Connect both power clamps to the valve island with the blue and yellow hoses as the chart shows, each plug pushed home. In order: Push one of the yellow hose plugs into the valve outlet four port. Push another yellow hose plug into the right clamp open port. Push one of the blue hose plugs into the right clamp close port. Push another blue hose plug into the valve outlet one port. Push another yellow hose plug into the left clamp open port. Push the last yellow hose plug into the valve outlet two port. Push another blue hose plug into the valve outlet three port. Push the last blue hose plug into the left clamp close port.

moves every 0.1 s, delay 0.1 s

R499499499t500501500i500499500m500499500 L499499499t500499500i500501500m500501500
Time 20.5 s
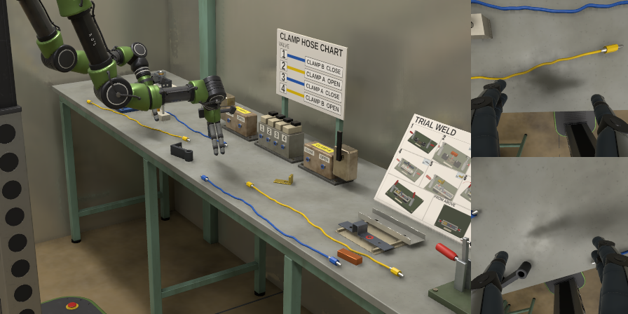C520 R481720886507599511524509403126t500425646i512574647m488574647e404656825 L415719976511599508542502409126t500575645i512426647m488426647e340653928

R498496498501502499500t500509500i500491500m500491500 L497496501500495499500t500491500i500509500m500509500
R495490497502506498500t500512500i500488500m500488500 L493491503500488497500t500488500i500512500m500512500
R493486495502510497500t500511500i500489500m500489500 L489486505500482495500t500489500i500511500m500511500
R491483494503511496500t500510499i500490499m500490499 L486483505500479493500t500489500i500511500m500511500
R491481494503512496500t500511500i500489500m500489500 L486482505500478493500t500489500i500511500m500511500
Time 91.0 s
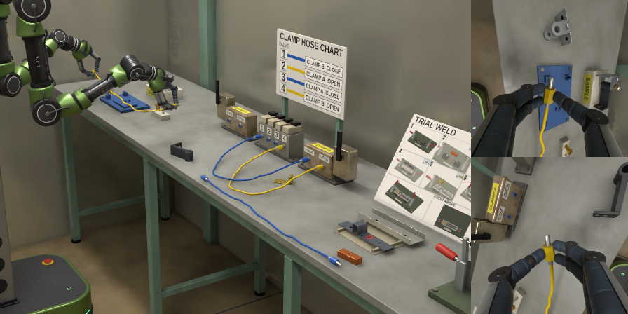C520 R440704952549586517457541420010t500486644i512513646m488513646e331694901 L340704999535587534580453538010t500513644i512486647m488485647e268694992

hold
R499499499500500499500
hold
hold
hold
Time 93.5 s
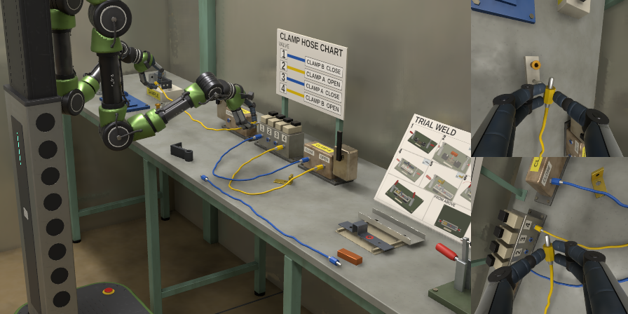C520 R516703887551584518458543420010t500486644i512513646m488513646e402694838 L419703999537586536579451536010t500513644i512486647m488485646e343694929

Lt500475487m500526486 B508476500
B505485500
B502493500
hold
hold
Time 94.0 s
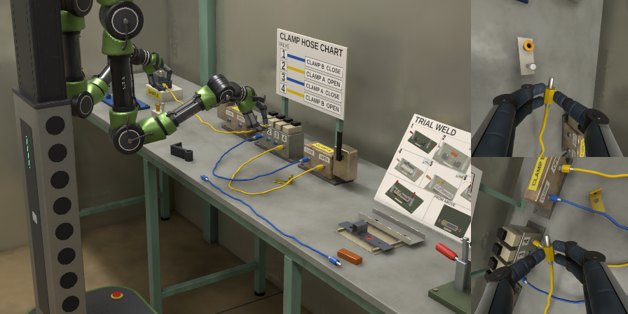C520 R524703881551584518458543420010t500486644i512513646m488513646e412694830 L426703999537586536579451536010t500513644i512486647m488486646e353694921

hold
hold
hold
L500499499
hold
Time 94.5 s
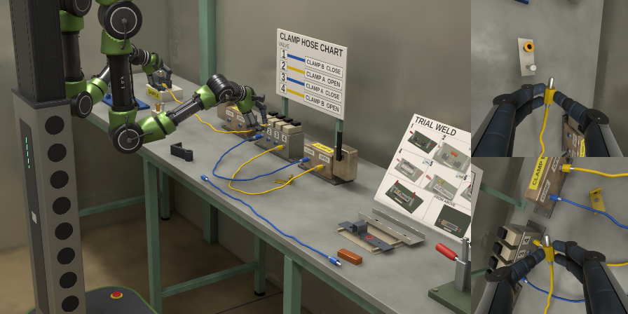C520 R524703881551584518458543420010t500486644i512513646m488513646e412694830 L426703999537586536579451536010t500513644i512486647m488486646e353694921

hold
hold
R492495505498495500500 L508496486502506502500
R486492510496490499500 L517493472504512504500
R480488514494486499500m500476487 L525490460506518506500
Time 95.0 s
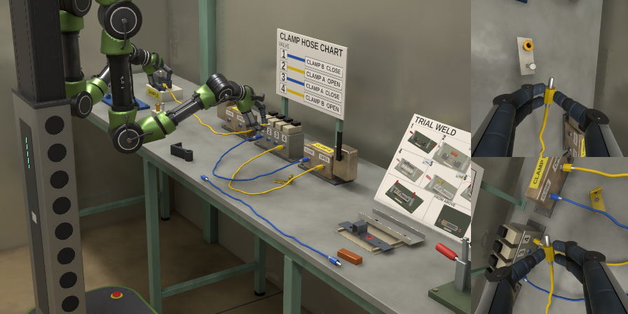C520 R523702882551584518461542418010t500486644i512513646m488513646e412694830 L427703999538586535581451533010t500513644i512486647m488486646e353694921

R478488516493485499500 L529489455506520507500
R477488518493484499500 L530489452507522507500
R478490520493484499500 L531489451507522507500
R479493522493484499500 L531489451506522507500
R481496524493484499500 L531489452506522507500
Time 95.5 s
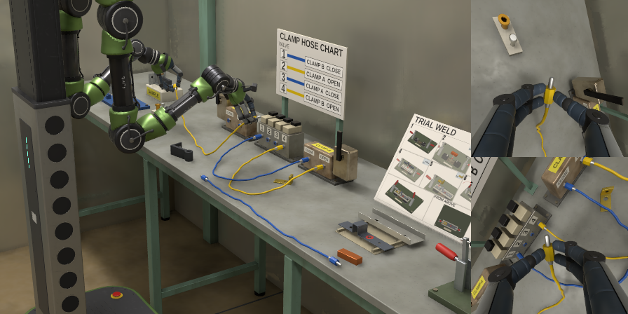C520 R514698889548585520480533408010t500486644i512513646m488513646e413694830 L439698998539586533591458503010t500513644i512486647m488486646e351694919

R484501526493484499500 L531489452506522507500
R489506527493484499500 L532490452506523507500t500475488i500526486
R494512526493484499500t500524488 L533492452506523506500
R498516525493484499500 L535496454507522506500
R503519522493484499500 L538502457506522507500
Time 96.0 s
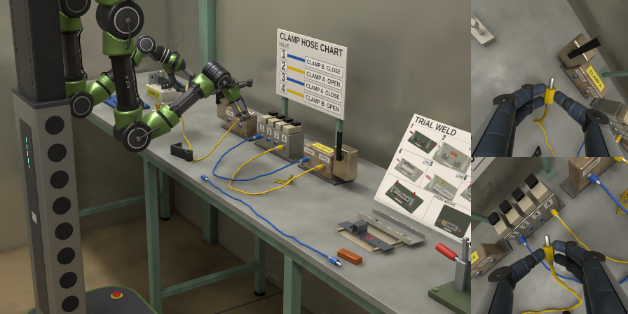C520 R509700900545587522502523403010t500486644i512512646m488513646e417694832 L453695978539587529591469471010t500514645i512487646m488486646e353694923

R505521520493484499500 L541508460507522507500
R508522518493484499500 L543515466506522507500
R510523517493484499500 L543522471506522507500
R512523516493484499500 L543528478506522507500t500473486
R512524514493484499500 L542533484506522507500
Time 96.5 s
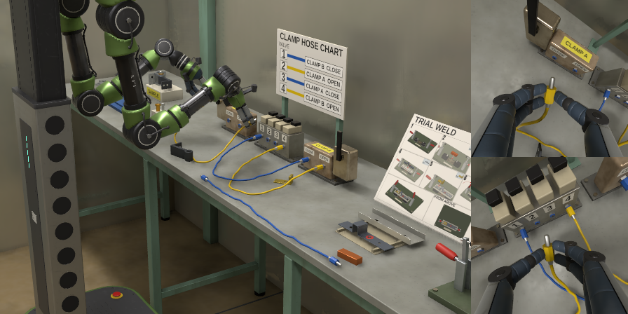C520 R512708908542588522523514404010t500486644i512512646m488513646e424693837 L468699965538589526581481444010t500514645i512488646m488487646e363694928

R512524514493484499500 L541537490507522507500
R512523513493484499500 L540540494507522507500
R512523513493484499500 L538540496506521506500
R512522512494486499500 L535538497505519505500
R510519511496490500500 L528532499503513503500
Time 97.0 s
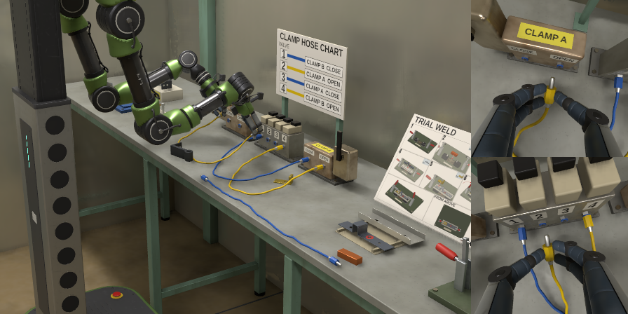C520 R518719914538590522546503411010t500486644i512512646m488513646e433691842 L487716960536590523559497419010t500514645i512488646m488487646e377691932

R508515509 L522524499
R504509505499498500500 L513514499
hold
L501501499500500500500t500478490i500520490m500521490
Lt500482492i500518492m500518492
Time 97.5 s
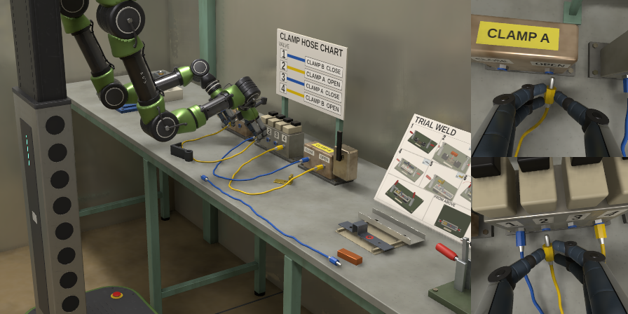C520 R521724917536591522552500415010t500486644i512512646m488513646e437690845 L495725960536591522552500414010t500514645i512487646m488487646e385689934

hold
L499500500t500481492
hold
hold
R499499500
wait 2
R499502500496501506500 L499501500496499506500
R499504501493501512500 L498503500493497512500
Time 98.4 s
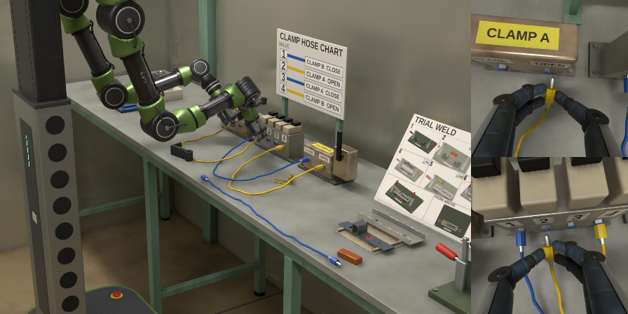C520 R521725917536591522552500414010t500486644i512512646m488513646e437690845 L495725960536591522552500414010t500515645i512488646m488487646e385689934

R500505501490501517500 L499504501490497516500
R500505501489501519500 L499505502488496518500
R500505501488502520500 L499505502488496518500
R500504501488502520500 L499505502488496518500
R503504503490502517500 L501503503490497515500
